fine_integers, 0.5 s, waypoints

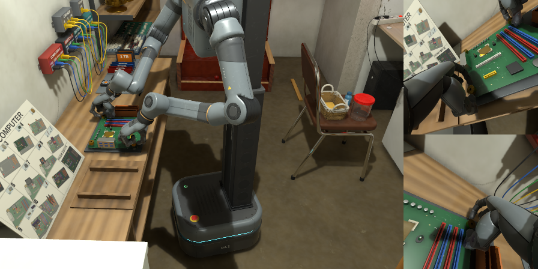R 505 -82 29, 0 -1 -100, 88 -48 1, 14, tips 16 25 107, 26 66 109, 6 44 67, -13 40 59. L 393 153 31, 0 0 -100, -100 7 0, 14, tips 16 -25 108, 26 -66 109, 6 -44 67, -13 -40 59. Base. Camera 365 1248 872, -18 -78 -60, -97 23 0
50517,-8236,2902,26968,15927,-44,1378,1638,2480,10730,2571,6613,10902,560,4404,6744,-1327,4040,5945,39312,15338,3134,-21443,22955,27,1358,1639,-2484,10798,2572,-6617,10867,560,-4367,6694,-1327,-4018,5868,0,0,0

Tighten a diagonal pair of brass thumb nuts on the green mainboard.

50872,-7951,2922,15306,27459,-27,820,1756,2935,10734,2579,6303,10905,560,4386,7473,-1324,4031,6569,38969,15281,3076,-29983,9026,71,752,1737,-2975,10751,2579,-6287,10868,560,-4356,7404,-1323,-4008,6576,7,0,6
